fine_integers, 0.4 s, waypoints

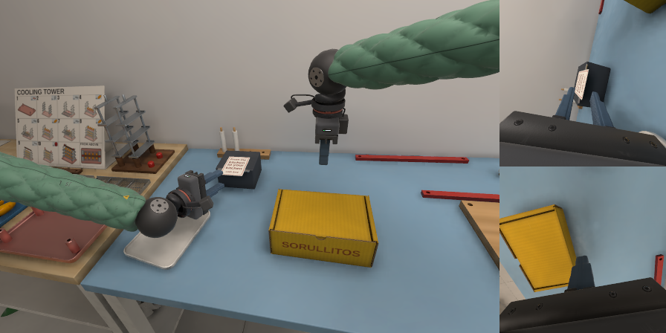R 874 -122 955, 1 0 -100, 100 8 1, 0. L 830 155 887, 95 -28 -16, -18 -1 -98, 30. Camera 304 -144 1310, 78 30 -55, 30 -95 -9
87425,-12201,95521,21323,23054,110,0,82951,15491,88708,-12198,15302,-13572,2997

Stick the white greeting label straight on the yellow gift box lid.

87387,-12169,95586,21315,23061,104,4000,85279,14872,88242,-12206,15304,-13586,2997
